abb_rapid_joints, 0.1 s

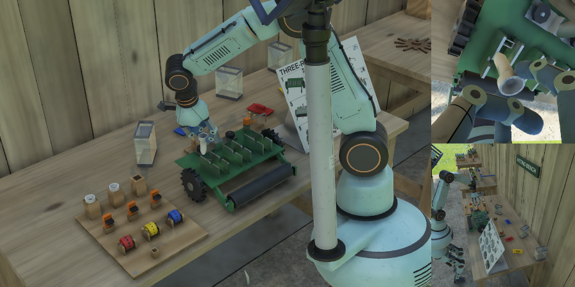R joints -37 15 104 -24 62 140, 388 200 196, 9 -28 -95, -1 -96 28, 34, tips 0 29 102, 19 12 147, -20 11 147. Torso joints 264. Base. Camera -697 1004 1054, 66 -52 -55, -64 -77 -4
MoveAbsJ [-36.5,15.2,104.0,-24.4,61.9,139.6], vmax, fine, tool0;
g_MoveTo 33.6;
Set_thumb [0.0,28.6,102.2];
Set_index [19.4,11.7,146.9];
Set_middle [-20.2,11.2,147.0];
Set_torso [264.4];
Set_base [0.0,0.0,0.0];

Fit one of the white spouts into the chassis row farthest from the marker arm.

MoveAbsJ [-35.1,13.7,110.3,-25.6,57.7,140.7], vmax, fine, tool0;
g_MoveTo 18.6;
Set_thumb [0.0,28.3,102.8];
Set_index [9.6,10.9,143.4];
Set_middle [-10.2,10.7,143.8];
Set_base [0.0,-0.2,0.0];
